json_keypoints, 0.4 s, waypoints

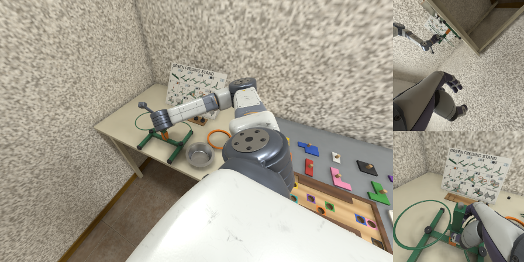R 526 -404 989, 48 5 -88, 11 -99 1, 22, tips 15 28 124, 23 65 125, 7 65 125, -10 43 56, -22 42 51. L 373 302 970, 98 13 15, -13 99 -1, 38, tips 15 -20 124, 23 -73 126, 6 -73 125, -10 -40 66, -22 -40 59. Base. Head -57 47. Camera 93 -67 1502, 37 -57 -74, -84 -54 0
{"right": {"points": [468.1, -410.0, 1094.1, 523.1, -383.3, 988.8, 527.9, -424.9, 989.1], "thumb": [14.5, 28.0, 124.4], "index": [23.2, 64.8, 124.9], "middle": [6.7, 65.0, 125.4], "ring": [-10.0, 43.1, 55.6], "little": [-21.9, 41.8, 51.1]}, "left": {"points": [255.4, 285.9, 951.6, 369.2, 330.3, 969.4, 376.8, 273.1, 970.1], "thumb": [14.8, -20.4, 124.2], "index": [23.5, -73.1, 125.5], "middle": [6.0, -73.1, 125.1], "ring": [-9.7, -40.4, 66.1], "little": [-21.6, -39.6, 59.3]}, "base": [0.0, 0.0, 0.000], "head": [-0.997, 0.826]}

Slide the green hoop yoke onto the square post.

{"right": {"points": [467.7, -410.7, 1080.0, 523.8, -391.1, 974.8, 526.9, -418.8, 975.0], "thumb": [14.6, 33.0, 123.4], "index": [22.9, 62.8, 124.1], "middle": [6.8, 63.1, 124.4], "ring": [-10.1, 42.8, 55.5], "little": [-21.6, 41.9, 51.3]}, "left": {"points": [255.2, 285.8, 951.5, 369.0, 330.0, 969.3, 376.5, 273.0, 970.0], "thumb": [15.1, -20.9, 124.2], "index": [23.4, -73.7, 125.5], "middle": [5.8, -73.7, 125.0], "little": [-21.4, -39.6, 59.4]}, "base": [-0.1, 0.0, 0.000]}
